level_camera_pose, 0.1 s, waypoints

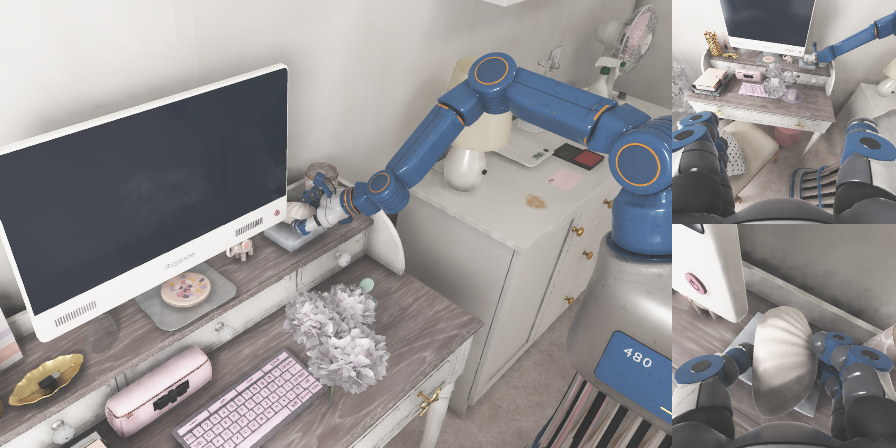R -23 768 1070, -78 53 33, 31 -13 94, 49, tips 0 -36 115, 16 33 117, -16 38 117. L 459 494 424, -71 39 59, 59 -14 80, 115, tips 0 72 116, 15 -71 117, -15 -71 117. Camera 953, 4 60 80, 100 -6 0
R494692517422553533531487594049t500500500i500500500m500500500 L615624356429539559559486580115t500500500i500500500m500500500

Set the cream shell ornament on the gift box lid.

R493695518422553533531487594034t500511497i493494498m508488497 L615623356
